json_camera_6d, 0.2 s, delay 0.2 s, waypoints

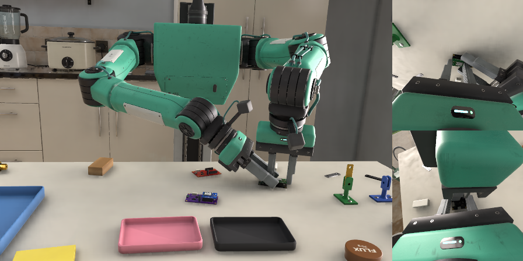R 164 103 742, 78 63 -5, -24 23 -94, 34. L 182 100 740, 2 87 49, -97 -10 23, 27. Camera 287, 3 -97 -24
{"right": {"position": [0.164, 0.103, 0.742], "rotation": [0.579, -0.746, -0.328, -0.242, 0.227, -0.944], "gripper": 0.034}, "left": {"position": [0.182, 0.100, 0.740], "rotation": [-0.245, 0.476, -0.845, -0.969, -0.098, 0.226], "gripper": 0.027}}

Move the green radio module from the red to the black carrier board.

{"right": {"position": [0.164, 0.105, 0.743], "rotation": [0.586, -0.741, -0.327, -0.241, 0.226, -0.944], "gripper": 0.046}, "left": {"position": [0.181, 0.099, 0.741], "rotation": [-0.250, 0.476, -0.843, -0.968, -0.096, 0.234], "gripper": 0.035}}
